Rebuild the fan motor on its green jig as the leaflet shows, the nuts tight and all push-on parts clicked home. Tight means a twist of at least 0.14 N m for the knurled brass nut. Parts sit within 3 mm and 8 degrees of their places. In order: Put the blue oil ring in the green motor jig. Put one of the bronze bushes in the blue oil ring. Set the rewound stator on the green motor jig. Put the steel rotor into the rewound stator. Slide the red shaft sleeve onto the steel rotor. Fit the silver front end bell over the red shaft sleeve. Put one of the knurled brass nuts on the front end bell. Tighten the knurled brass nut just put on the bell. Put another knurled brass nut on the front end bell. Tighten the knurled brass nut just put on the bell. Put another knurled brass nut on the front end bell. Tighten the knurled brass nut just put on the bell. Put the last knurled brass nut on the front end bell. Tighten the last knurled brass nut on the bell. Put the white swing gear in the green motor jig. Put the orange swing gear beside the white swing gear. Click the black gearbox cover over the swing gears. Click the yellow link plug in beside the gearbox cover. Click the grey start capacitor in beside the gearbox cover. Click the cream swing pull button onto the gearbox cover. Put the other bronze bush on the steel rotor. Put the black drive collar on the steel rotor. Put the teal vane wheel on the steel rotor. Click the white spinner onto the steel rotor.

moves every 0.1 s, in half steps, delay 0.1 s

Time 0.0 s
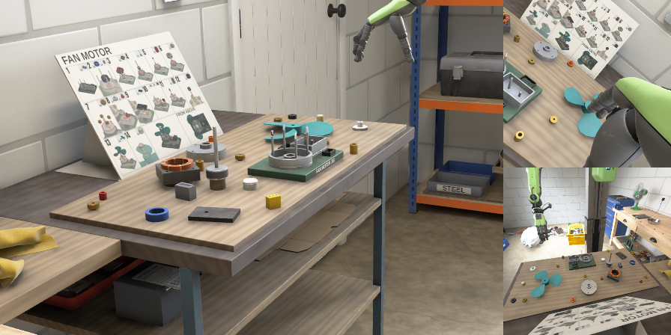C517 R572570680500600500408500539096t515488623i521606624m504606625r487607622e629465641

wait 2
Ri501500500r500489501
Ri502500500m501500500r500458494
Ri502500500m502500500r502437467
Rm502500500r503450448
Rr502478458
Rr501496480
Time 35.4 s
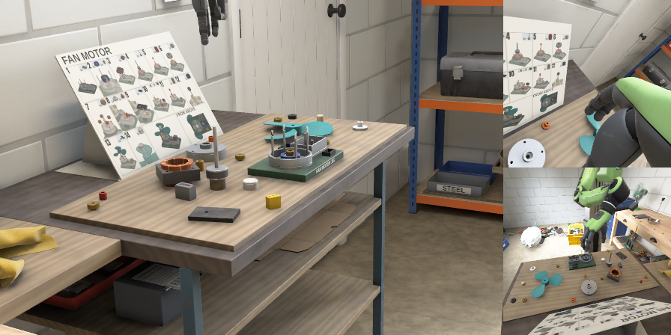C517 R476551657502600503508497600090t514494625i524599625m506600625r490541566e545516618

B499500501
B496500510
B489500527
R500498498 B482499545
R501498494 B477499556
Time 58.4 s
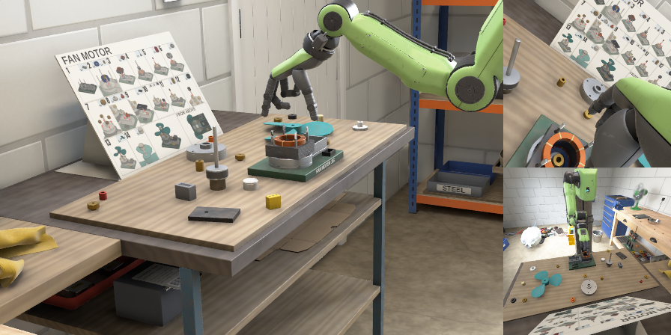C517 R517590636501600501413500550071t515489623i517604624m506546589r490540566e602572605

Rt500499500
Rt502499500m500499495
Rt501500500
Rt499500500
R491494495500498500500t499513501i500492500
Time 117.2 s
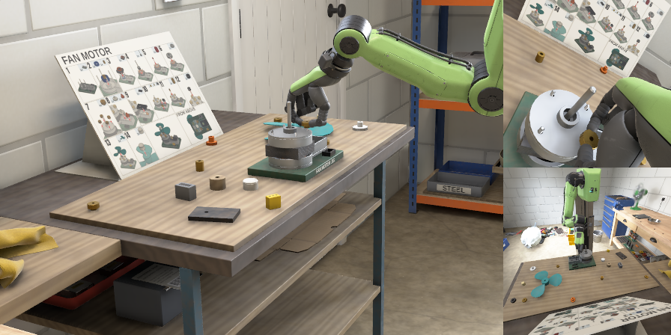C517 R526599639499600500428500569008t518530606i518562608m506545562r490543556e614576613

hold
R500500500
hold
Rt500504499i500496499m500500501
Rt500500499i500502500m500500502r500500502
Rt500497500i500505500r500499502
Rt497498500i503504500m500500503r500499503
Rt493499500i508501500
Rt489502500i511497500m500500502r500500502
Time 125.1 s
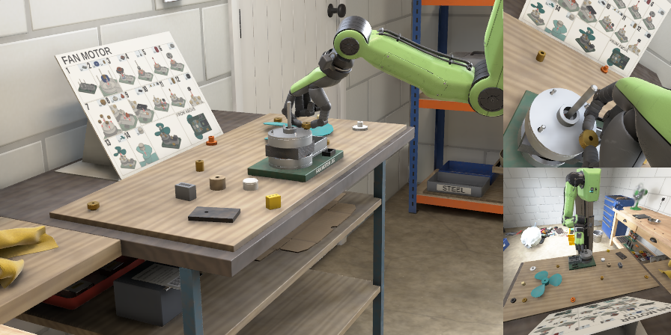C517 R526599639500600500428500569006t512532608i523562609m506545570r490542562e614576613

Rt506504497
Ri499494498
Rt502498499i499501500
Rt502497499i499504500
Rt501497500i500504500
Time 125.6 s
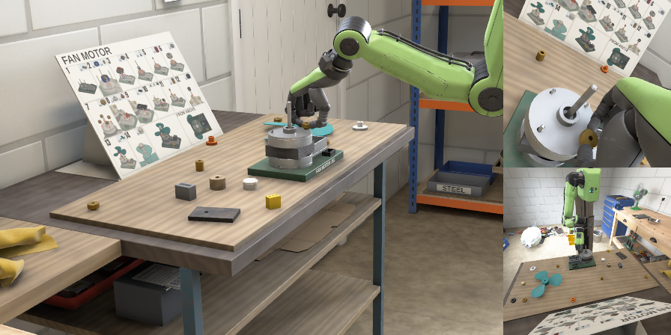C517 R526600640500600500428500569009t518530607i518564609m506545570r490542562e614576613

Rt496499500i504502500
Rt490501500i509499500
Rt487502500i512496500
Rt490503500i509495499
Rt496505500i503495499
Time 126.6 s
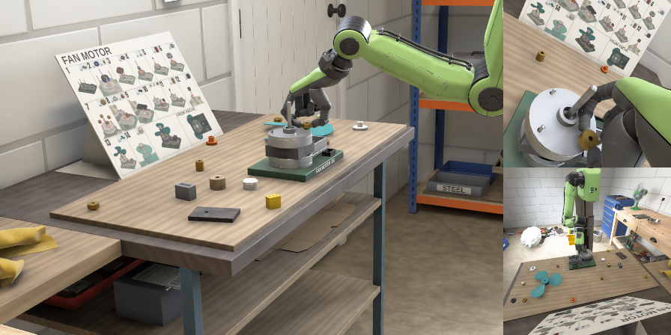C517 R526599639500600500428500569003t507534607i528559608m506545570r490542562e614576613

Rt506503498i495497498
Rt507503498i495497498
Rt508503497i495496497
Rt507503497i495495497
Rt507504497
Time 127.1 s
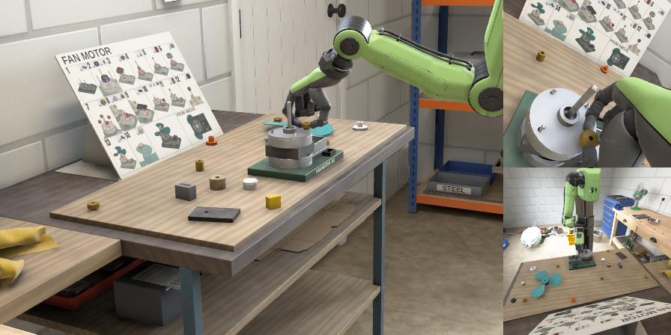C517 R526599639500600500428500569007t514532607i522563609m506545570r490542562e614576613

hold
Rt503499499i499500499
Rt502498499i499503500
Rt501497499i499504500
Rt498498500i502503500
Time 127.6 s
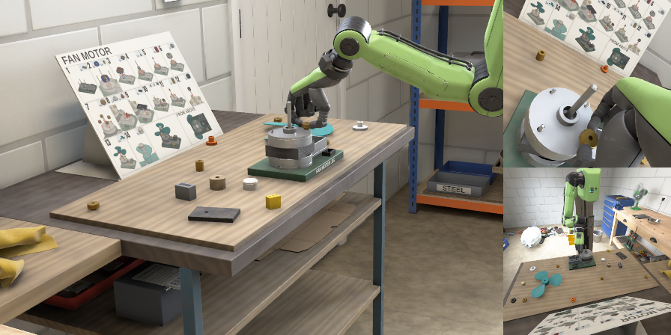C517 R526600639500600500428500569010t519530606i517565608m506545570r490542562e614576613

Rt492499500i507500500
Rt487502500i511497500
Rt488503500i511495500
Rt493504500i505495499
Rt500506500i500494499
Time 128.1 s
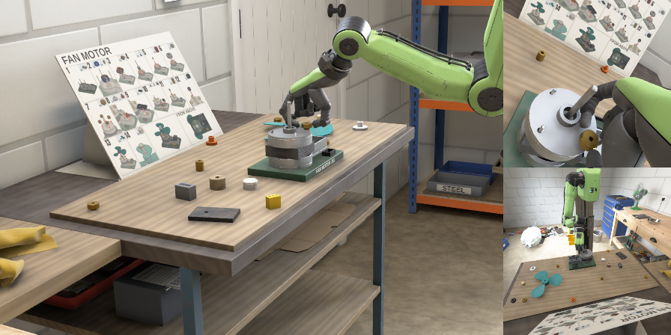C517 R526600640500600500428500569007t505531606i530562608m506545570r490542562e613576613

Rt504507499i496493498
Rt506506499
Ri497496499
Rt505503499i496497499
Rt506503498
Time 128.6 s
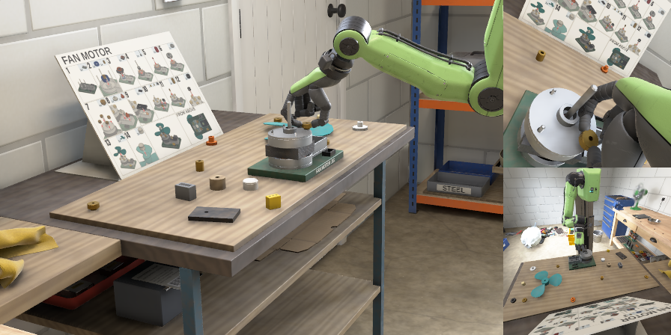C517 R526600639500600500428500569003t507534607i527559608m506545570r490542562e613576613

Rt507503498i495497498
Rt508503497i495497497
Rt508503497i494496497
Rt507503497
Rt506504498
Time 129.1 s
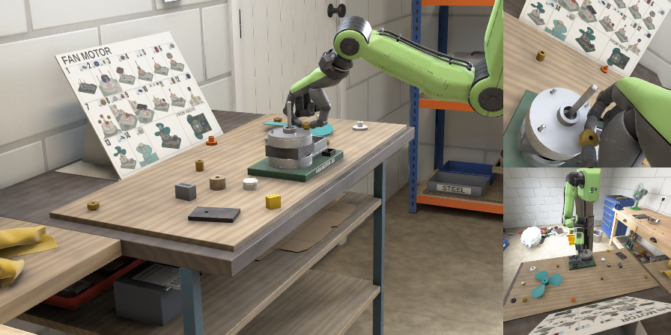C517 R526600639500600500428500569007t515532607i520563609m506545570r490542562e614576613

Rt504499499i499499499
Rt503498499i499502500
Rt502497499i499504500
Rt499498499i500503500
Rt494499500i505502500
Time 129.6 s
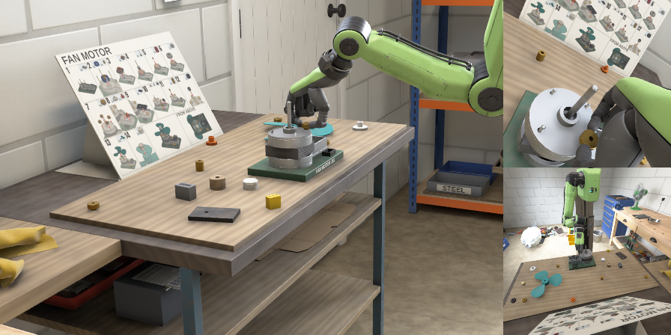C517 R526600639500600500428500569012t519528606i517566608m506545570r490542562e613576613

Rt489501500i510499500
Rt487502501i512496500
Rt491504500i508495500
Rt497505500i502494499
Rt503507499i497493499
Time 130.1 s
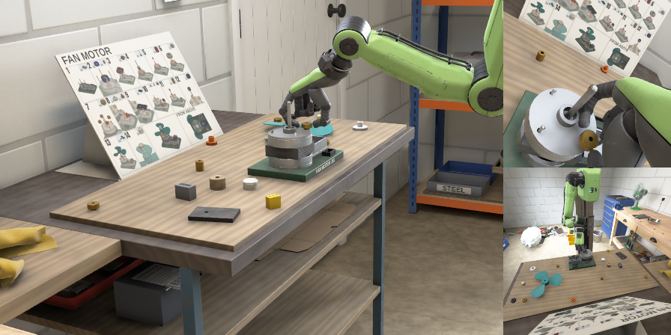C517 R526600640500600500428500569006t505532607i530562608m506545570r490542562e613576613

Rt505507498i496493498
Rt505505499i496495499
Rt505504499
Rt506503498i496497498
Rt507503498i495497498
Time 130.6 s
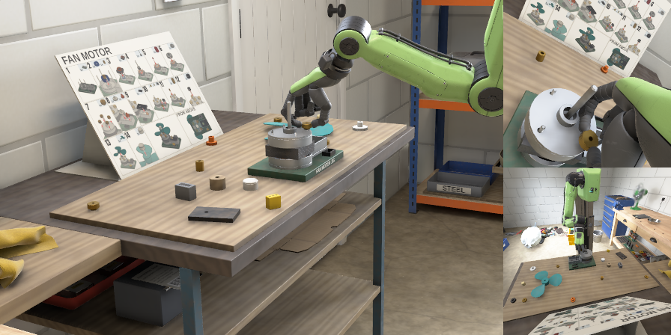C517 R526599639500600500428500569004t508533607i527559609m506545570r490542562e613576613

Rt507503497i494497497
Rt508503497i494496497
Rt507503497i495495497
Rt506504497
Rt505504498
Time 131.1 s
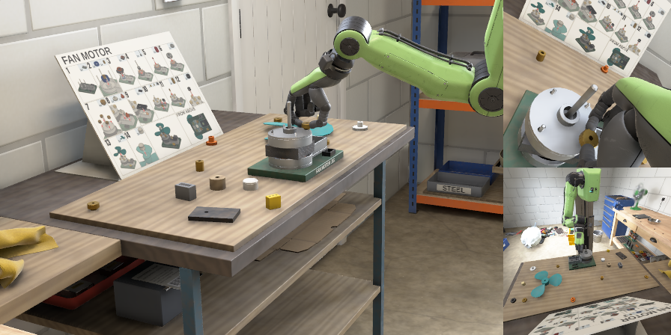C517 R526600639500600500428500569007t517532607i518563609m506545570r490542562e614576613

Rt502499499i499500499
Rt501497500i499504500
hold
Rt497498500i503503500
Rt491500500i508500500
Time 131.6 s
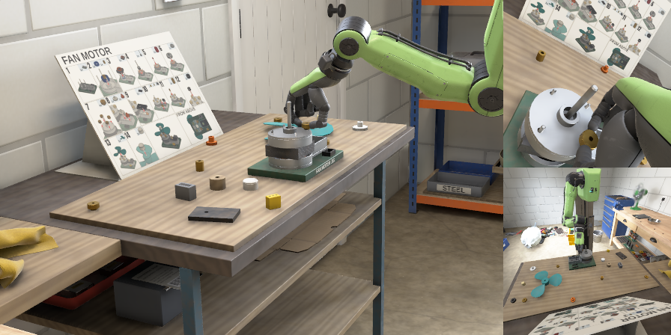C517 R526600639500600500428500569012t519528607i517566609m506545570r490542562e614576613

Rt487502500i512497500
Rt489503500i510495500
Rt495504499i504494499
Rt501506499i498493498
Rt505508499i496493498
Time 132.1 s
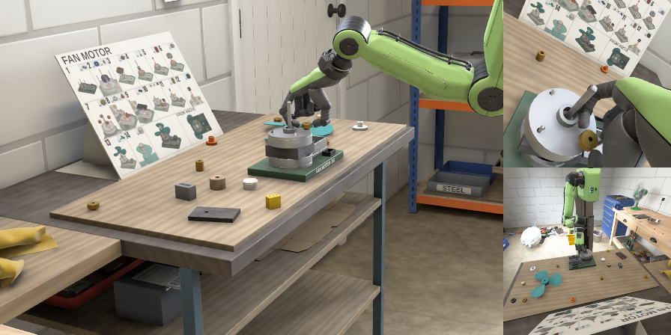C517 R526600640500600500428500569005t505532606i529560608m506545570r490542562e613576613

Rt505506499
Rt505504499i497496499
Rt505503498i496497498
Rt506503498i495497498
Rt507503498i495497498
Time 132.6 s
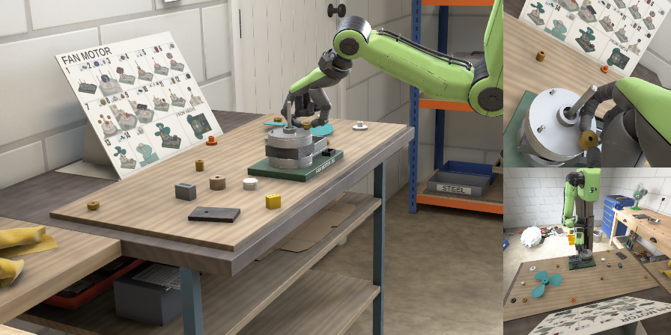C517 R526600639500600500428500569004t508533607i526560608m506545570r490542562e613576613

Rt508503498i495496498
Rt508503497i495496497
Rt507504497i496495497
Rt506504497
Rt503499500i499499500
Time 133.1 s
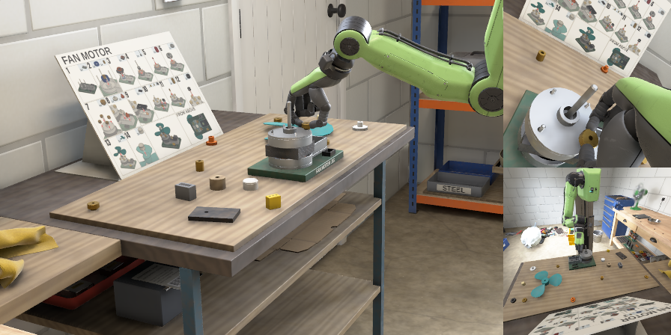C517 R526600639500600500428500569007t517531607i518563609m506545570r490542562e614576613

Rt502498500i499502500
Rt501497499i499504500
Rt499498499i501503499
Rt493499500i506501500
Rt488501500i511498500
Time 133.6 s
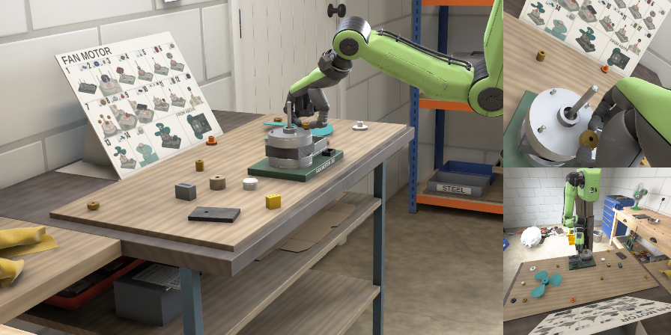C517 R526600639500600500428500569013t518528606i518567608m506545570r490542562e613576613

Rt487503500i511496500
Rt492504500i506495500
Rt499506499i501494499
Rt504507499i497493498
R500502500t505507499i496493498
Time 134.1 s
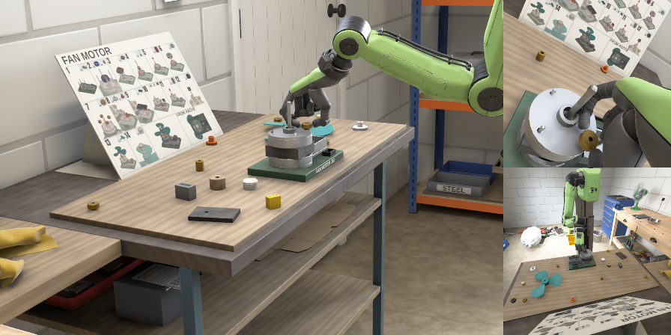C517 R526600639500600500428500569003t506534606i529559607m506545570r490542562e613576613

Rt505504499i497496499
Rt506503499i497497499
Ri496497498
Rt507503498i495497498
Rt508503498i495497498
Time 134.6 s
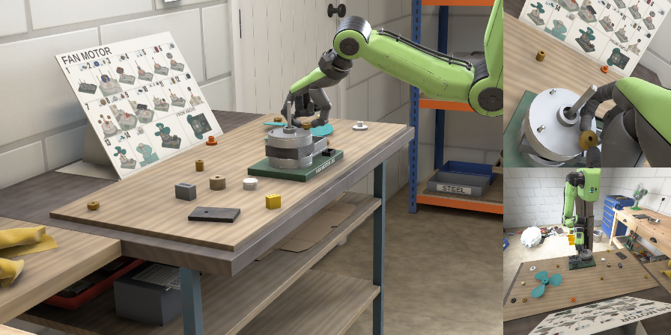C517 R526600639500600500428500569004t508533607i526560609m506545570r490542562e614576613

Rt508503498i494496498
Rt508503497
Rt507504497i497495497
hold
Rt503498499i499501499
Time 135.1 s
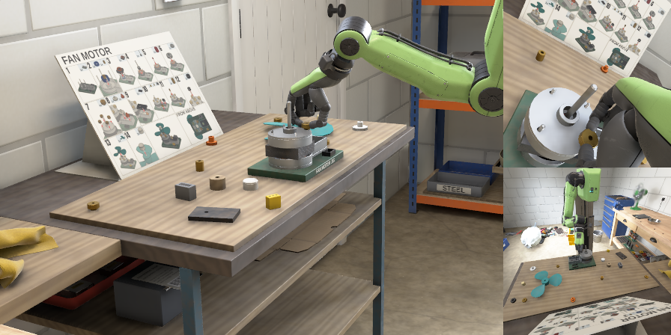C517 R526600640500600500428500569007t517531607i518563608m506545570r490542562e614576613

Rt502497499i499504500
Rt500497499
Rt495499500i504502500
Rt490501500i509499500
Rt487502501i512496500
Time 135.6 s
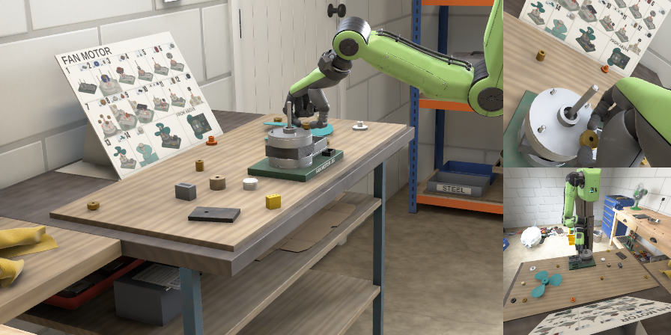C517 R526600640500600500428500569012t514528606i522566608m506545570r490542562e613576613

Rt490503500i509495500
Rt496504500i503495500
Rt502507499i498494499
Rt505508499i496493499
Rt505505499i496495498
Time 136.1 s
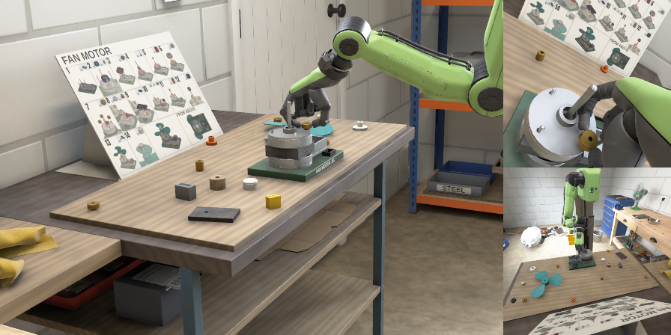C517 R526600640500600500428500569002t506534606i528559608m506545570r490542562e614576613

Rt505504499
Rt506503498i496497498
Rt507503498i496497498
Rt507503498i495498498
Rt508503498i495497498
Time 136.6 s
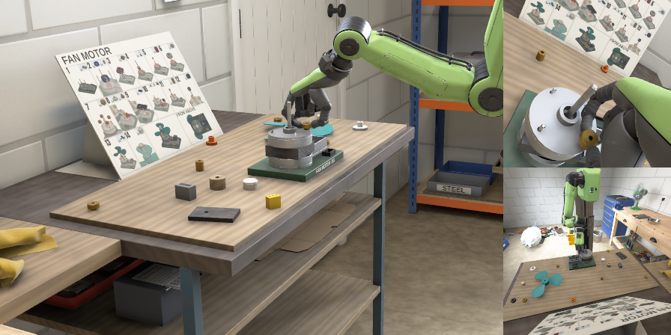C517 R526600639500600500428500569005t510533607i524561609m506545570r490542562e614576613

Rt508503498i495496498
Rt507503498i496495498
Rt506504497
Rt504499499i499500499
Rt502497499i499503499
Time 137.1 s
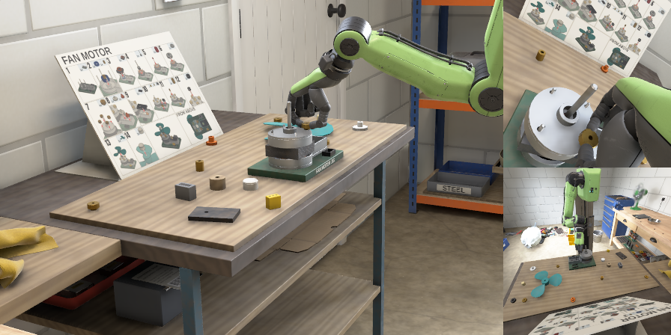C517 R526600640500600500428500569008t518531607i518563609m506545570r490542562e614576613

Ri499504499
Rt498498500i502503500
Rt492500500i507501500
Rt488501500i512497500
Rt488503500i511495500
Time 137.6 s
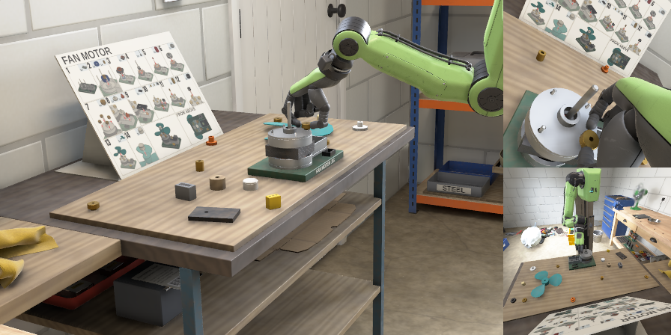C517 R526600639500600500428500569012t514528607i522567608m506545570r490542562e613576613

Rt493504500i505495500
Rt500506499i499494499
Rt504507499i496493499
Rt506506499
Rt505504499i497496499
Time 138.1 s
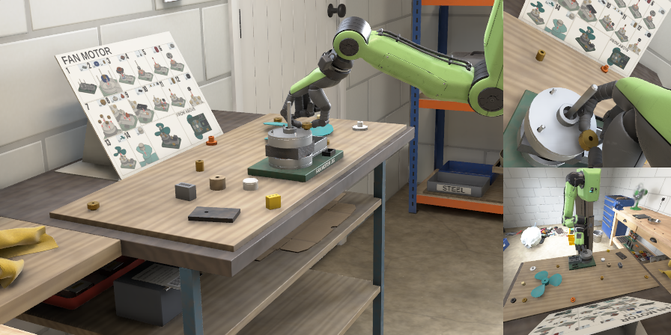C517 R526600640500600500428500569003t506534606i528559608m506545570r490542562e614576613

Rt506503499i497497498
Rt506503498i496497498
Rt507503498i495497498
Rt508503498i495497498
Rt508503498i495496498
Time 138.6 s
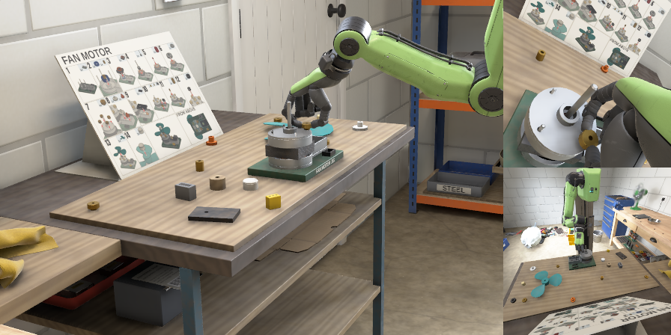C517 R526600639500600500428500569005t511533607i523562609m506545570r490542562e614576613

Rt508503497i495496497
Rt507504497
Rt504499499i498499499
Rt503498500i500502500
Rt502497499i500504500
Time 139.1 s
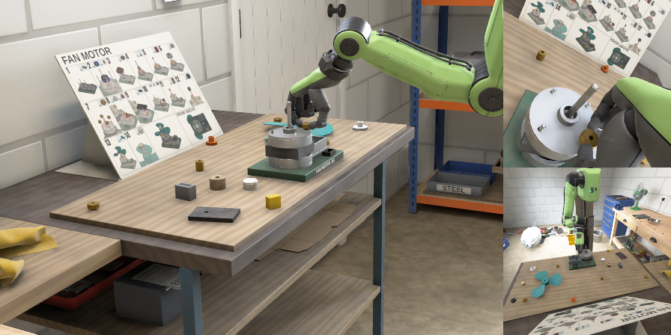C517 R526600639500600500428500569008t518531607i518563608m506545570r490542562e614576613

Rt499497499
Rt494499500i505502500
Rt489501500i510498500
Rt487503500i512496500
Rt491504500i508495500
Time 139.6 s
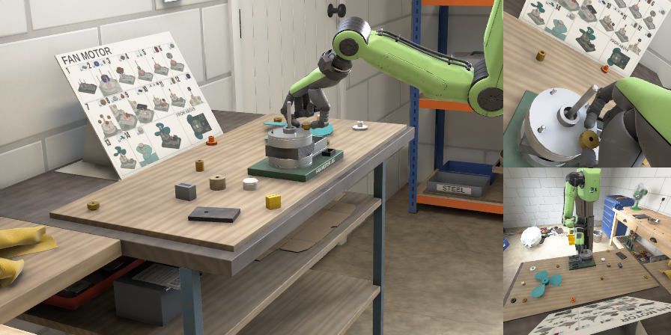C517 R526600640500600500428500569011t509529606i527565609m506545570r490542562e613576613

Rt497505500i501494499
Rt503507499i497493498
Rt505507498i496493498
Rt505505499
Rt506504499i497496499
Rt506503498i496497498
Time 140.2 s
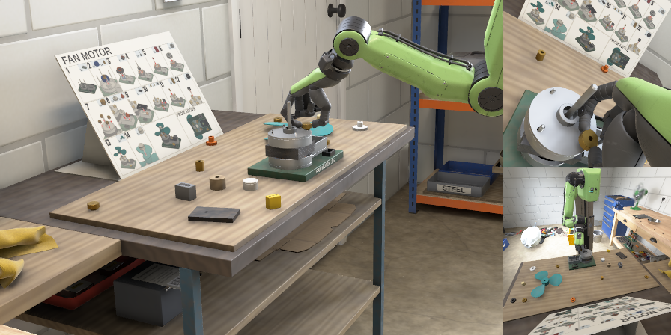C517 R526600640500600500428500569002t507534607i528559608m506545570r490542562e614576613

Rt507503498i495497498
Rt508503498i495497498
Rt508503498i494496498
Rt508503497i494495497
Rt507504497i496495497
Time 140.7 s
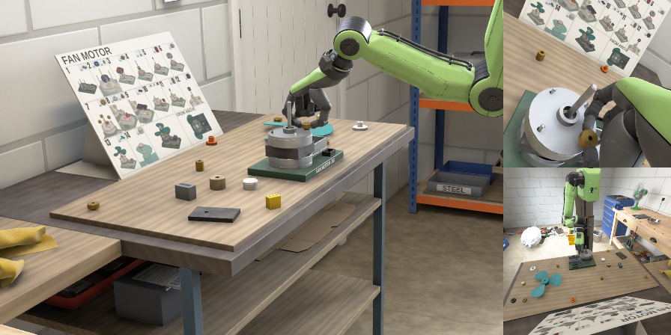C517 R526600639500600500428500569006t512532608i522563609m506545570r490542562e614576613

Rt506504497
Rt503499499i500500499
Rt502497499i500504500
hold
Rt497498500i503503500
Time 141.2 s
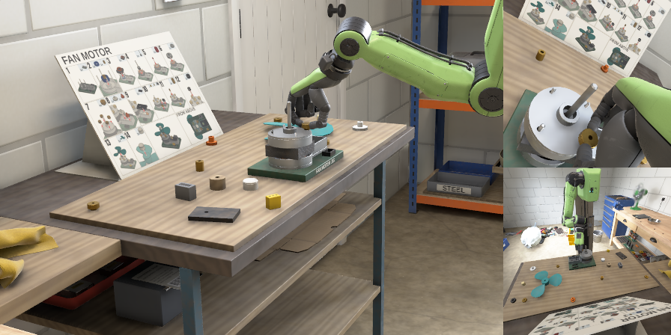C517 R526600640500600500428500569010t519530607i518564608m506545570r490542562e614576613

Rt491500500i508500500
Rt486502500i511497500
Rt488503500i510495500
Rt494504500i504494499
Rt501506500i498493499
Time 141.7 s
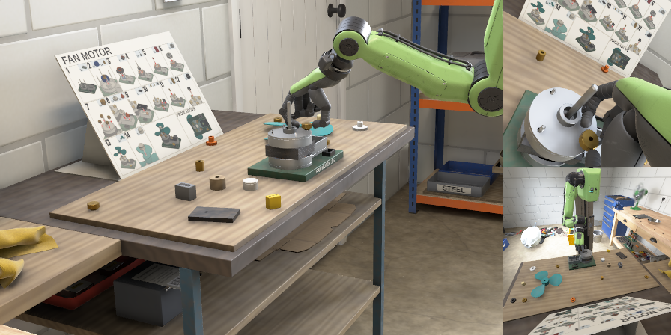C517 R526600640500600500428500569008t505530606i530563608m506545570r490542562e613576613

Rt505508499i496493498
Rt506506499
Rt505504499i497496499
Rt505503498i496497498
Rt506503498
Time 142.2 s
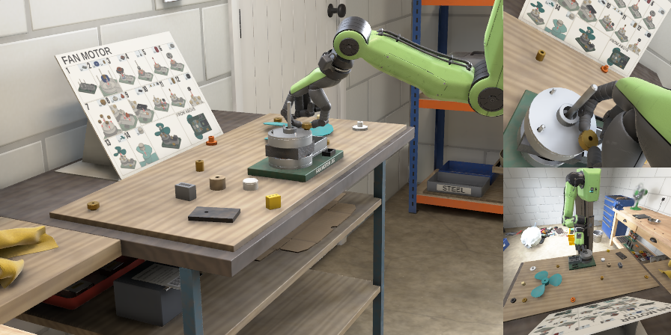C517 R526600640500600500428500569003t507534607i527559608m506545570r490542562e614576613

Rt507503498i495497498
Rt509503498i495497498
Rt508503498i494496498
Rt508503497
hold
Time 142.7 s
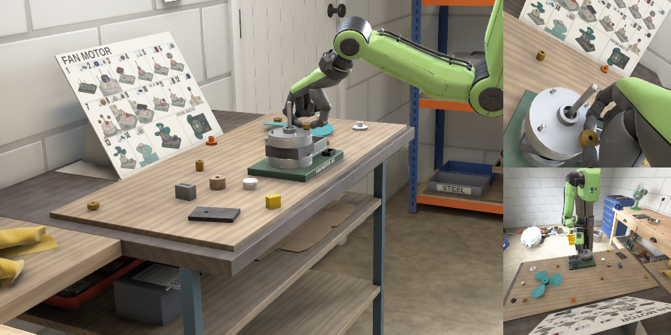C517 R526600639500600500428500569007t514532607i520563609m506545570r490542562e614576613

Rt504499499i499499499
Rt503498499i499502499
Rt502497499i499504499
Rt499498500i501503500
Rt493499500i506501500
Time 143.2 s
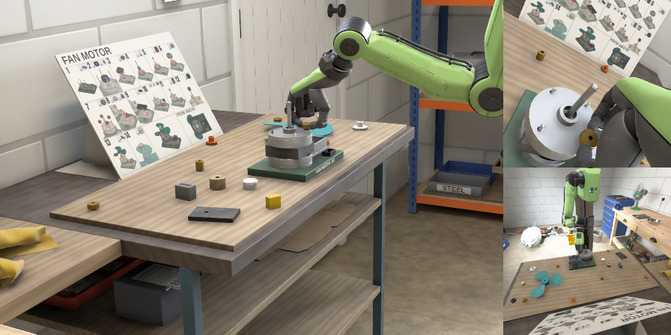C517 R526600639500600500428500569012t519529606i517566608m506545570r490542562e614576613

Rt488501500i511498500
Rt487503500i511496500
Rt492504500i506495500
Rt499505499i501494499
Rt504507499i497493499
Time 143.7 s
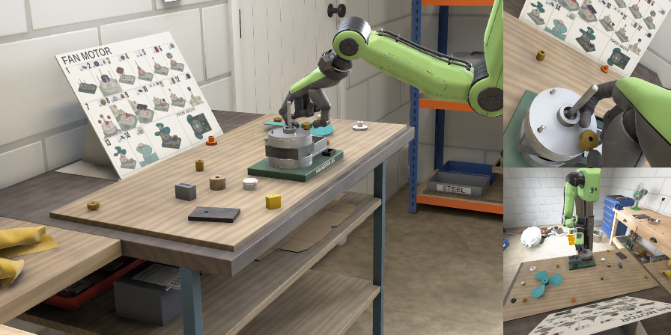C517 R526600640500600500428500569007t505531607i530562608m506545570r490542562e613576613

Rt505507499i496493499
Rt505505499
Rt505504499i496497498
Rt507503498
Rt507503498i495497498
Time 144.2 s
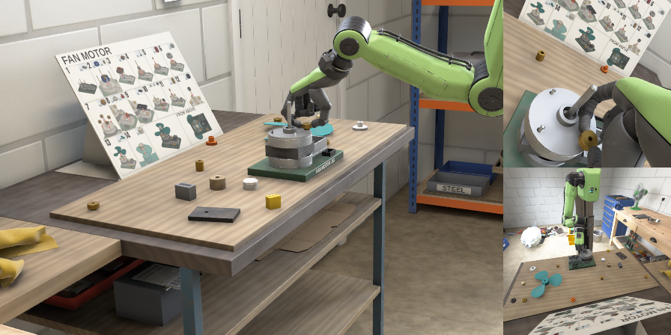C517 R526600639500600500428500569003t507534607i527559609m506545570r490542562e613576613

Rt508503498i495497498
Rt508503497i494496497
Rt508503497i495495497
Rt507504497
hold
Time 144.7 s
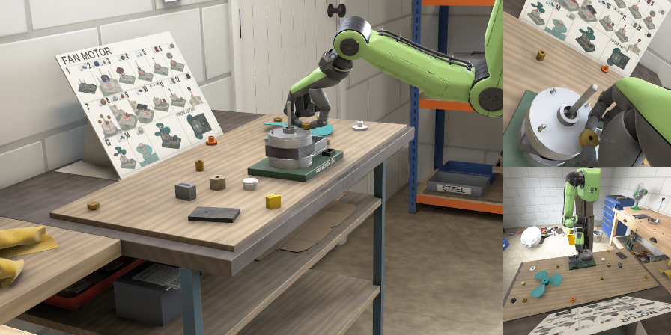C517 R526600639500600500428500569007t515532607i519563609m506545570r490542562e614576613

Rt503498500i500501500
Rt502497499i500504500
Rt500497500
Rt495498500i504502500
Rt490500500i509499500
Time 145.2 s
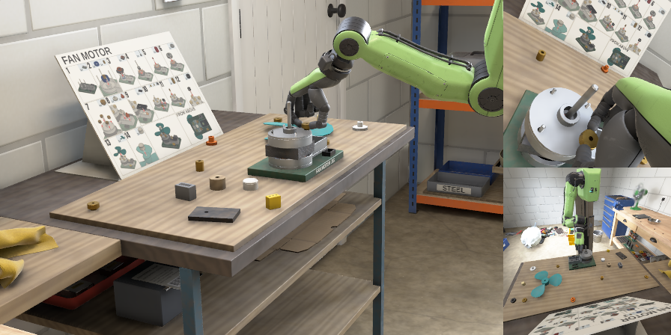C517 R526600639500600500428500569012t519529606i518566608m506545570r490542562e614576613

Rt487502500i512496500
Rt490504500i508495500
Rt496505500i503494499
Rt502507499i498494499
Rt505507498i496493498
